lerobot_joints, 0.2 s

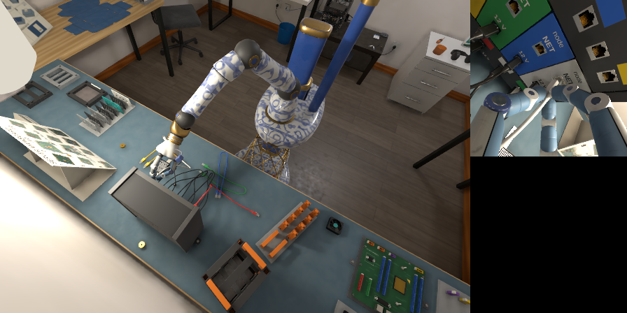R joints 38 42 5 92 104 23 -65, 691 -308 170, 84 -7 -54, 19 -89 42, 7, tips 0 -12 146, 11 6 146, -8 5 146. Torso joints 515. Base. Camera 915 93 953, -49 -18 -85, -44 89 7
{"j1.pos": 38.2, "j2.pos": 41.6, "j3.pos": 4.9, "j4.pos": 91.9, "j5.pos": 103.8, "j6.pos": 23.5, "j7.pos": -64.6, "grip.pos": 5, "thumb_x.pos": 0.0, "thumb_y.pos": -12.3, "thumb_z.pos": 146.5, "index_x.pos": 10.9, "index_y.pos": 6.3, "index_z.pos": 146.4, "middle_x.pos": -7.9, "middle_y.pos": 4.7, "middle_z.pos": 146.5, "t1.pos": 514.7, "forward.pos": 0.0, "left.pos": 0.0, "turn_left.pos": 0.0}

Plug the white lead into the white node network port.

{"j1.pos": 38.1, "j2.pos": 41.7, "j3.pos": 4.9, "j4.pos": 91.8, "j5.pos": 103.7, "j6.pos": 23.4, "j7.pos": -64.5, "grip.pos": 0, "thumb_x.pos": 0.0, "thumb_y.pos": 3.0, "thumb_z.pos": 138.4, "index_x.pos": -7.2, "index_y.pos": -3.9, "index_z.pos": 134.2, "middle_x.pos": 9.5, "middle_y.pos": -5.1, "middle_z.pos": 133.6, "t1.pos": 514.6, "forward.pos": 0.1, "left.pos": 0.0, "turn_left.pos": 0.0}
